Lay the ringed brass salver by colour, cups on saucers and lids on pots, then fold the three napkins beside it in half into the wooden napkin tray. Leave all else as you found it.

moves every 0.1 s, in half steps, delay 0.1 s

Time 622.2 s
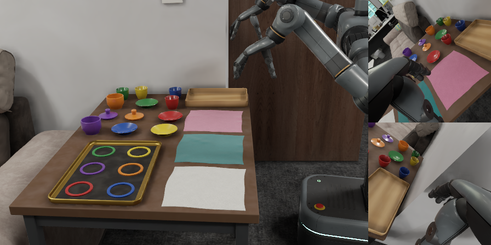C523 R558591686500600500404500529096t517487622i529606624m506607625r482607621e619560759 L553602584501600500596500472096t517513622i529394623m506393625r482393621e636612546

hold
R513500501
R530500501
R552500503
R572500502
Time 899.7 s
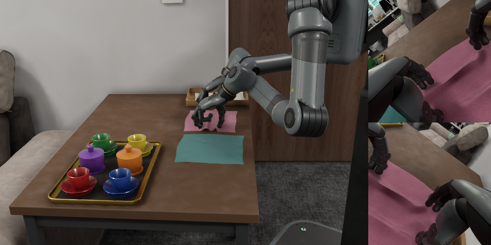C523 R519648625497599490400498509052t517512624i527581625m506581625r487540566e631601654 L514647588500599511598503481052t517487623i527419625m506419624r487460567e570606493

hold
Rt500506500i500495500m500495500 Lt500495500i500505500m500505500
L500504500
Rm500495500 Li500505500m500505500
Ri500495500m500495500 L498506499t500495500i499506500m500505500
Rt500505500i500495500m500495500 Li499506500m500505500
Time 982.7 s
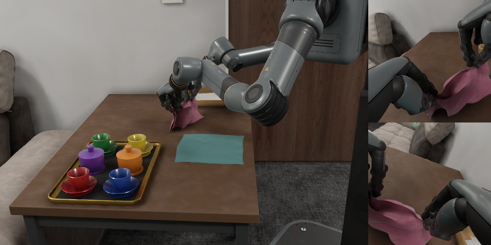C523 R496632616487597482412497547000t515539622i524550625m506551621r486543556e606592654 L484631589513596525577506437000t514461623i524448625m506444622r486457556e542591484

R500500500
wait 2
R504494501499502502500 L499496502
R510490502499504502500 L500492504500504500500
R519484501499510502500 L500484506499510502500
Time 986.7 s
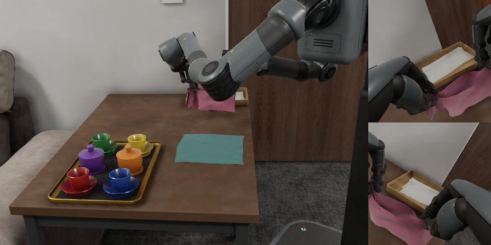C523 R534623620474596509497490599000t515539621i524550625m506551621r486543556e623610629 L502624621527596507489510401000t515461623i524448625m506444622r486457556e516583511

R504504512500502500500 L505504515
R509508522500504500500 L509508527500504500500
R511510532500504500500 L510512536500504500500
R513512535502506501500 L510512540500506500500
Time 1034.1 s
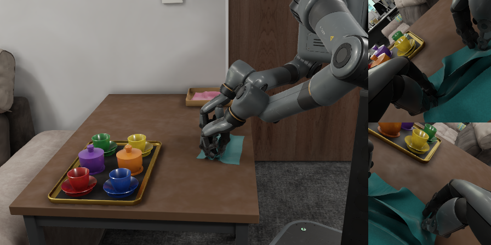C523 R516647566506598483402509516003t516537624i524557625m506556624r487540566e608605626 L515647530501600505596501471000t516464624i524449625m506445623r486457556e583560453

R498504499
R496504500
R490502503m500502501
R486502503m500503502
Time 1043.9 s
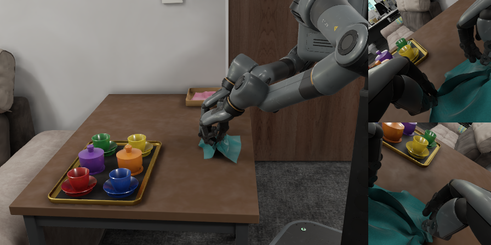C523 R517643566506598483401508514006t516535623i524558625m506558625r487541565e604601633 L514638532502599516596502471000t516463624i524449625m506446622r486457556e585553452

R500520500t501501500
R502518501
R500514500
Rt501502499i500497499m500498499
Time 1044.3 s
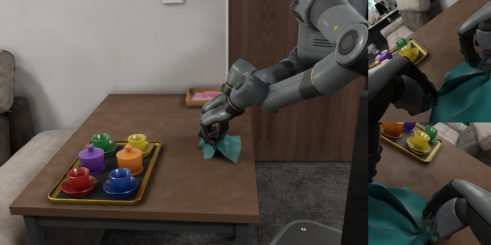C523 R517647565506598483401509515005t516536623i524558625m506558625r487540567e605602632 L514638532502599516596502471000t516463624i524449625m506446622r486457556e585553452

Rt501507498i500495498m500496498r500500497
Rt502512496i499492497m500493497
Rt501513496i499493498r500500497
Rr500500497
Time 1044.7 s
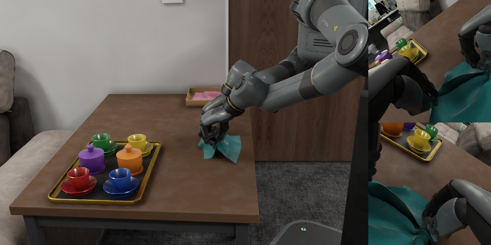C523 R517647565506598483401509515000t517542621i524554623m506553622r487540564e605602632 L514638532502599516596502471000t516463624i524449625m506446622r486457556e585553452

Rt500493502i500503501m500505502r500500502
R502504501t500493503r500500503
R502506501t500494502m500504502
R500504500
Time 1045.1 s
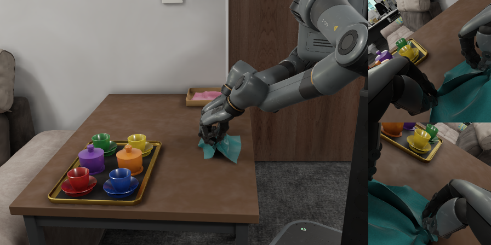C523 R517648565506598483401509515001t517538623i524556624m506555623r487540566e605602632 L514638532502599516596502471000t516463624i524449625m506446622r486457556e585553452

R500504500
Rm500502502
R500504500m500503502 L499498502
R496504499
R490504498 L496500500
R482502497m500505503 L493500502
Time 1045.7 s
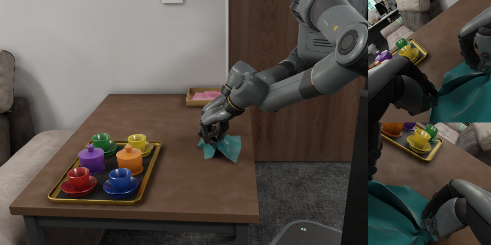C523 R517648565506598483401508515002t517537623i524556624m506554623r487540566e605602632 L515637533502599516596503471000t516463624i524449625m506446622r486457556e584553452

R475502497m500506503 L490498503
R473502498m500507503 L490496503
R470504499m500508504 L489494502
R468504499 L489494502
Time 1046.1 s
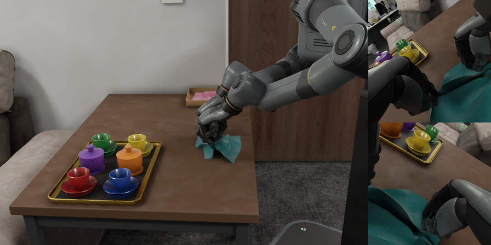C523 R512648565506598483401509515001t517537623i524556624m506553623r487540566e602601630 L513637533502599516596502471000t516463624i524449625m506446622r486457556e583553452

R468504499m500509504 L489494502
R467504498m500510505 L489494502
R467504498m500511505 L488494504
R467504498m500512505 L488496504
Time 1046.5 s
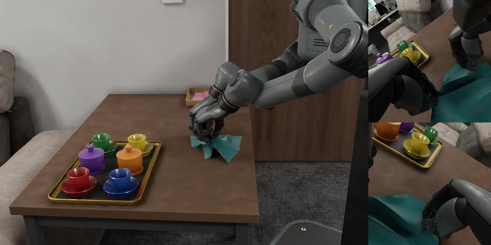C523 R506648564506598483401509515001t517537623i524556624m506553623r487540566e597598626 L511636533502599516596502471000t516463624i524449625m506446622r486457556e580553451

R468504501m500512505 L489496502
R468504499m500513505 L489496502
R468504499m500513505 L489496502
R473504498 L490496503
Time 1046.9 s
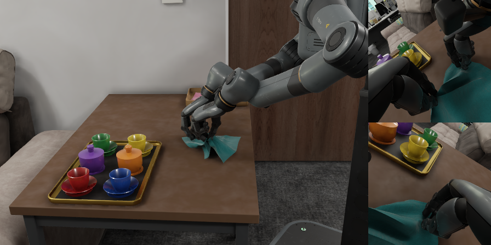C523 R499648564506598483401509515002t517537623i524556624m506554623r487540566e593596623 L508634534502599516596503471000t516463624i524449625m506446622r486457556e578553451

R478504500m500513505 L493498502
R487504501
Rm500512505
R497506501 L497500501
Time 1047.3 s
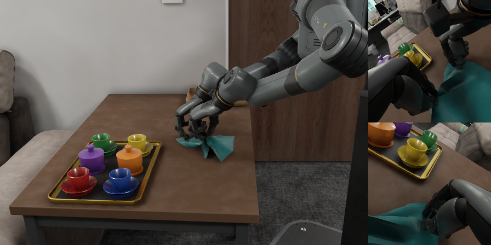C523 R495647563506598483401508515003t517537623i524556624m506557624r487540566e590593621 L507634534502599516596502471000t516463624i524449625m506446622r486457556e576552451

hold
R497504501t500495500i500505500m500517504
R497496501t500489500i501511500m500524503e495494509
R499488502500498500500t500484500i501516500m500531501e492490516
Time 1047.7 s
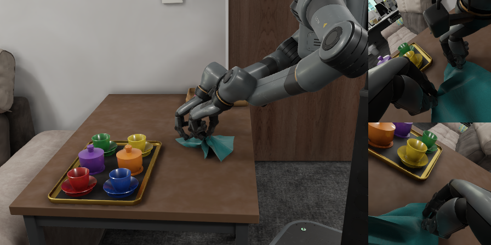C523 R495647563506598483401508515005t517536623i524557624m506558625r487540566e590593621 L507634535502599516596503471000t516463624i524449625m506446622r486457556e576552451

R506482502502498501500t500482500i502518500m500532497e494490521
R513476501504498501500m500520496e495492524
R520480499505496504500m500497498e499494525
R523486500505494504500m500486500e499494530
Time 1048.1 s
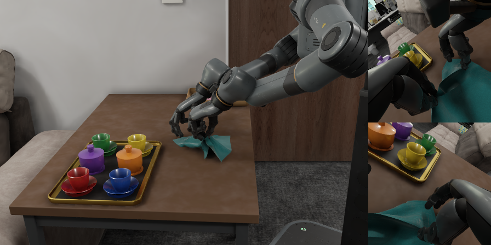C523 R496644564505599485401508514051t517518623i526576624m506594624r487540566e589592625 L507634535502599516596502471000t516463624i524449625m506446622r486457556e576552451

R526490499507494503500m500485501e498490533
R528494500509494504500e494486534 L500500500
R530498501507494505500e496486533
R527502502507494505500e503492525
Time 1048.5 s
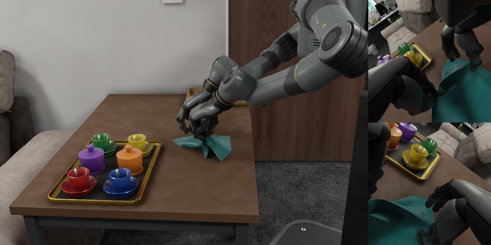C523 R502641564503600491401503510048t517515623i526579624m506580625r487540566e588590632 L507634534502599516596502471000t516463624i524449625m506446622r486457556e576552451

R523506500506494502500
R517508500506496502500
R511510500
R506514500502498501500
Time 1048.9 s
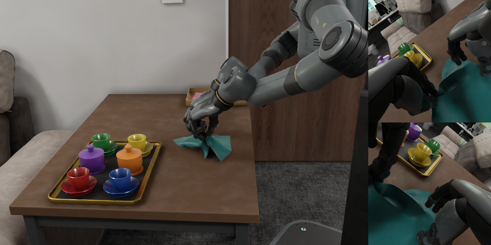C523 R507642564500600495400500506047t517515623i526579624m506579625r487540566e589589636 L507634534502599516596502471000t516463624i524449625m506446622r486457556e576552451

R502518501
R499516502
R500508500
hold
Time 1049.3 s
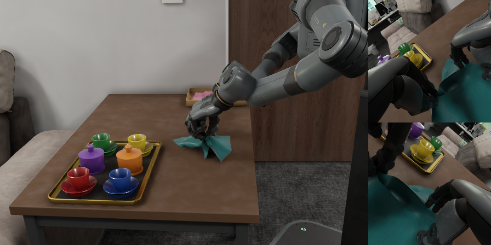C523 R507646564499600496400500505047t517515623i526579624m506579625r487540566e590590635 L507634534502599516596502471000t516463624i524449625m506446622r486457556e576552451

hold
R500502500500502500500
R501506498
R501508498
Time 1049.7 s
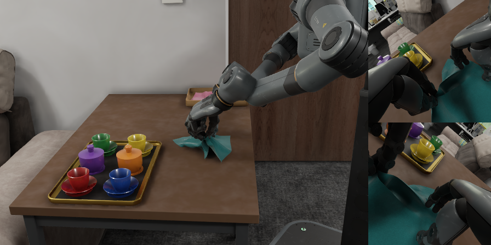C523 R507646564499600496400500506047t517515623i526579624m506579625r487540566e590590635 L507634534502599516596502471000t516463624i524449625m506446622r486457556e576552451

R500506500
hold
hold
R502500501
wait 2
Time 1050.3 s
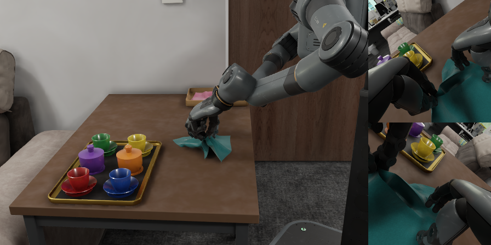C523 R507647564499600496400500506047t517515623i526579624m506579625r487540566e590591635 L507634534502599516596502471000t516463624i524449625m506446622r486457556e576552451

R500502500
R500504500
R501506498
R500506500
R500506500498500499500
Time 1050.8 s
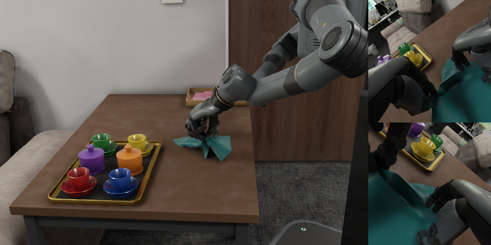C523 R507648564499600496400499506047t517515623i526579624m506579624r487540566e590591634 L507634534502599516596502471000t516463624i524449625m506446622r486457556e576552451

hold
hold
R501500498500496500500
R501494498500492500500
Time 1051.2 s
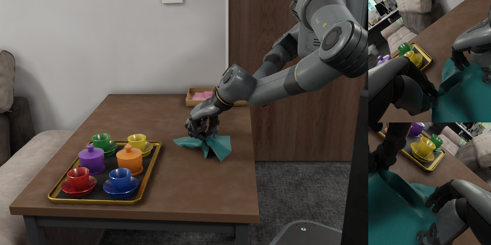C523 R507648564499600496400499506047t517515623i526579624m506578624r487540566e591591635 L507634534502599516596503471000t516463624i524449625m506446622r486457556e576552451

R496490499
R491490501
R487494501
R485500501
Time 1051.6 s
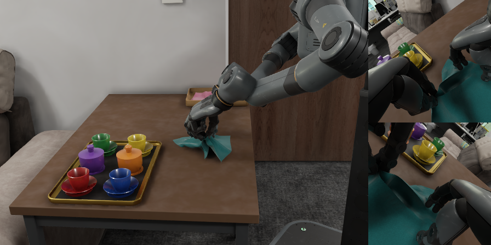C523 R506647564499600496400499502047t517515623i526579624m506579625r487540566e590590635 L507634534502599516596502471000t516463624i524449625m506446622r486457556e576552451

R490506498
R496510499
R500510500
R499508502
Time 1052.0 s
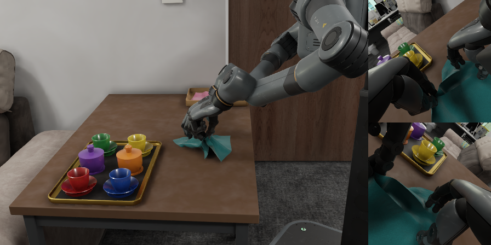C523 R504648564499600495400499502047t517515623i526579624m506579625r487540566e589590634 L507634534502599516596502471000t516463624i524449625m506446622r486457556e576552451

R499506502
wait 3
Rt500502500i500499500m500499500
Rt501507500i500497500m500497500r500500498
Rt501510499i500495500m500495499r500500497
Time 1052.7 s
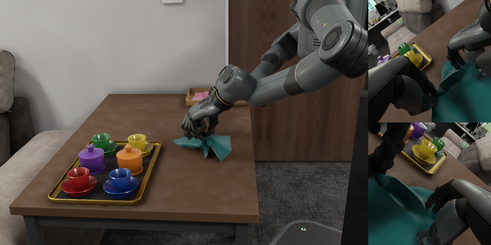C523 R504648564499600495400499502047t517514623i526578624m506578624r487540566e589590633 L507634534502599516596503471000t516463624i524449625m506446622r486457556e576552451

hold
Rt500507500r500500497
Rt500505500m500498500r500500497
R499504502500500500500t500503500
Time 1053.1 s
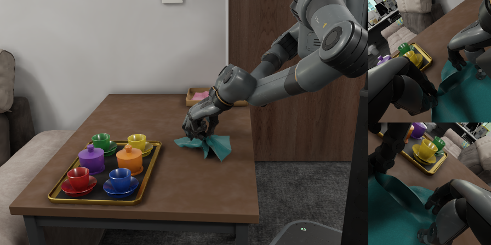C523 R504648564499600495400500502039t517518623i526574624m506574623r487540563e589590633 L507634534502599516596503471000t516463624i524449625m506446622r486457556e576552451

Rr500501498
Rt500502500m500500501r500501500
Rr500500501
Rt501507499i500497500m500498500r500500502
R499506502503500499500t501515497i499493499m500494498r500500501
Rt502524494i499489498m500490497r500501498
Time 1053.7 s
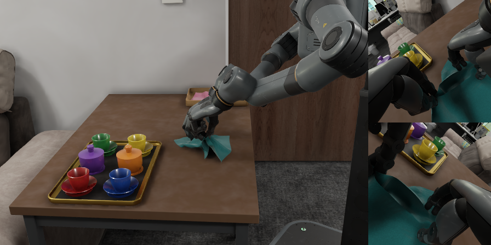C523 R504648564500600495400500502036t517520623i526572624m506572624r487541562e589590633 L507634534502599516596503471000t516463624i524449625m506446622r486457556e576552451

R501504503t502522494i499489498m500489497
R504502501t501515496i499491498m500492498r500500497
R506502500t501508498i499492498m500494499r500501497
R506502500t500505500i500494499m500495500
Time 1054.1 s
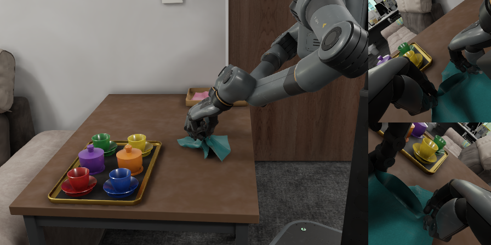C523 R505649564500600496400500502001t519543618i525561622m506561621r487541559e589590633 L507634534502599516596502471000t516463624i524449625m506446622r486457556e576552451

R506504500t500504499i500495499m500495500r500501498
R506504500t500505499i499494499m500495500
R509506499t501506498i499492498m500495499
R509506499500500500500t501507498i499491498
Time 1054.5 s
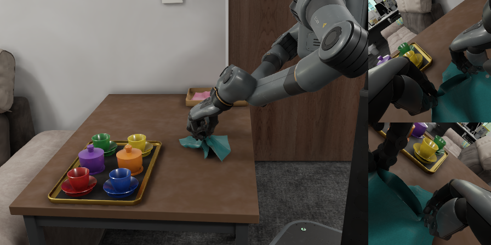C523 R506649564500600496400500502000t518545618i525560623m506556621r486543557e590590634 L507634534502599516596502471000t516463624i524449625m506446622r486457556e576552451

R509506499t501508498i499490498m500495499
R511506500
Rt501508497i499489497m500494498
R508508501t501510496i499488496m500493497
